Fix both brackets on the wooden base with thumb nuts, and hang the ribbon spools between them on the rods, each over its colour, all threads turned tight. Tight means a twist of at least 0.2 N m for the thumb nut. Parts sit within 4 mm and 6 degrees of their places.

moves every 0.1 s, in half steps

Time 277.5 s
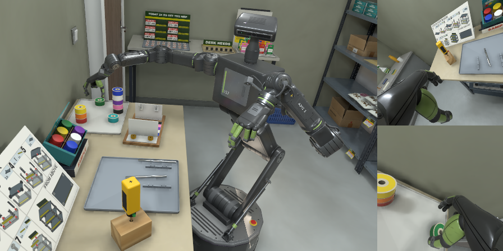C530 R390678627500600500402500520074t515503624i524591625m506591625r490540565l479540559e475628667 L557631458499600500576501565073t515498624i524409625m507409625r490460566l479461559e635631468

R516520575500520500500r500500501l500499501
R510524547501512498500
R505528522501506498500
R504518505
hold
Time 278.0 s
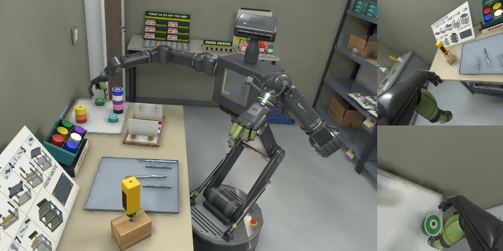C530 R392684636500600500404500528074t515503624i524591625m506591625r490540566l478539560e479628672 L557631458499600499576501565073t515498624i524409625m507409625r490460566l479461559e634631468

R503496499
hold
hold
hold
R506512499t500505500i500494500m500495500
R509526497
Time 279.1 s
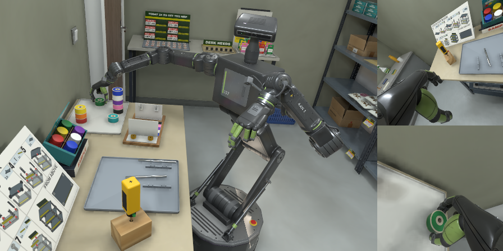C530 R393691635500600500404500528056t515511624i524581625m506582625r490540566l478539560e479630672 L557631458499600499576501565073t515498624i524409625m507409625r490460566l479461559e634631468

R502502501t500504500i500495500m500495500
Rt500504500i500495500m500495500
Rt500499500i500501500m500495500
Rt500503500i500499500m500499500
R503494499t500509499i500497500m500497499r500500498l501500498
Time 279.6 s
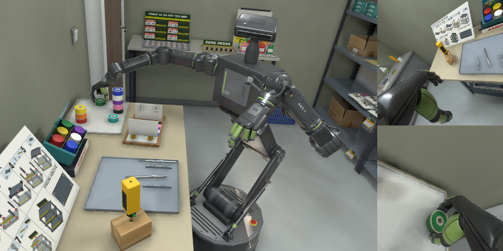C530 R393692635500600500404500528052t515511624i524578625m506577626r490540566l478539560e478630672 L557631458499600499576501565073t515498624i524409625m507409625r490460566l479461559e634631468

R502476497t500516498i499493499m500495498r500500497
R499454490500498500500t501516498i499493499m500494498l501500497
R492442461500490500500t501516498i499491499m500492498r500500497l501500497
R485442431500484500500r500500497
R481450411500480500500r500500497l500500498
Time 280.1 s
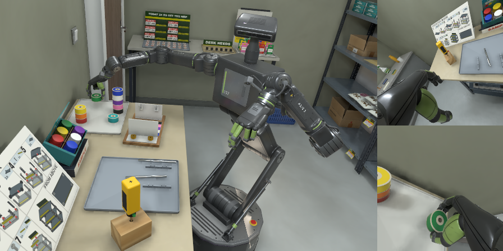C530 R390680625500600500402500520049t515514624i524577625m506577625r490540561l479539556e476629668 L557631458499600499576501565073t515498624i524409625m507409625r490460566l479461559e634631468

R479456403499476502500r500500497l500500498
R478460402499476502500
R480460406500478500500r500501497l500501498
R483464415502480501500
R485468428501482503500
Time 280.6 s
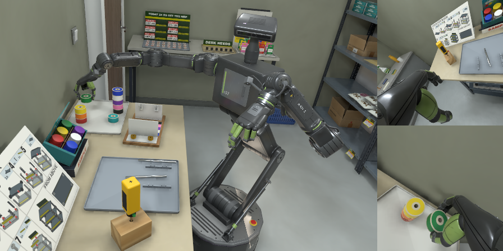C530 R384671600500600501400500499049t515514624i524577625m506577625r491541558l479540553e468628650 L557631457499600499576501565073t515498624i524409625m507409625r490460566l479461559e634631468

R489482447499486502500r499501498l500501498
R493492467499492502500
R498498484500496500500
hold
Rr500502499l500501500
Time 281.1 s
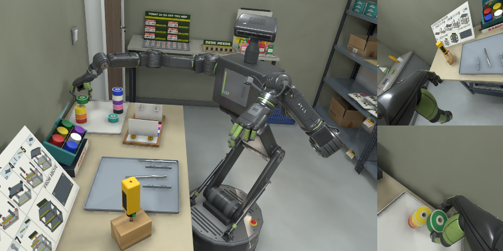C530 R382669594500600501400500493049t515514624i524577625m506577625r490542556l478541551e467628642 L557631458499600500576501565073t515498624i524409625m507409625r490460566l479461559e635631468

R503498502499500502500
hold
hold
hold
R500498481498500499500
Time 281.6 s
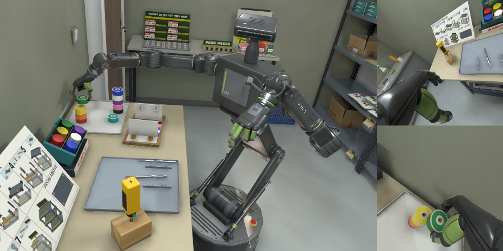C530 R382670593500600500400500494049t515514624i524577625m506577625r490543556l478542551e467628643 L557631458499600500576501565073t515498624i524409625m507409625r490460566l479461559e635631468

R498498463497500498500e493492462
R499498457
R501500465497500501500
R501506479
R500508493
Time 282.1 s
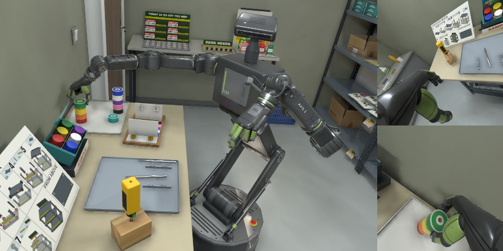C530 R382671584501600498400500493049t515514624i524577625m506577625r490543556l478542551e466627636 L557631457499600500576501565073t515498624i524409625m507409625r490460566l479461559e635631468

R502506501
hold
R502498501
hold
Rt501512499i499494499m500495499
Rt500504500i500498500m500498500
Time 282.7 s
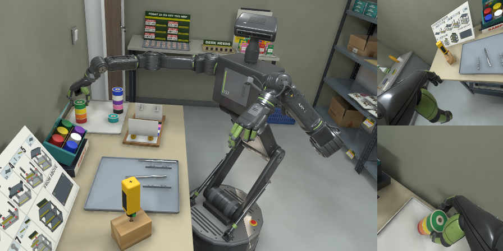C530 R382672584501600498400500493049t515513624i524578625m506577625r490543556l478542551e466628635 L557631457499600500576501565073t515498624i524409625m507409625r490460566l479461559e635631468

R502500501t500499500i500501500m500501500
Rt500497500i500503500m500503500
R503496502t500495500i500505500m500505500
R504476500t500488500i500514500m500514500r500498504l501498502
R511452502t500491500i500511500m500511500l500499503
R540442509500498500500t500495500r500498507l501498506
